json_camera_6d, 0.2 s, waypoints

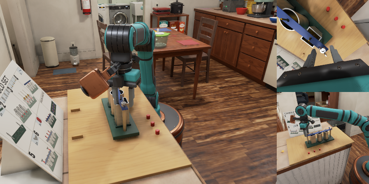R -52 34 780, 1 89 46, 95 13 -28, 46. Base. Camera 537, -1 -89 -45
{"arm": {"position": [-0.052, 0.034, 0.780], "rotation": [0.312, -0.444, 0.840, 0.950, 0.133, -0.282], "gripper": 0.046}, "base": [0.000, 0.000, 0.000]}

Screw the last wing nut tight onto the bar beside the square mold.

{"arm": {"position": [-0.052, 0.033, 0.781], "rotation": [-0.306, -0.434, 0.847, 0.952, -0.154, 0.265], "gripper": 0.046}, "base": [0.000, 0.000, 0.000]}
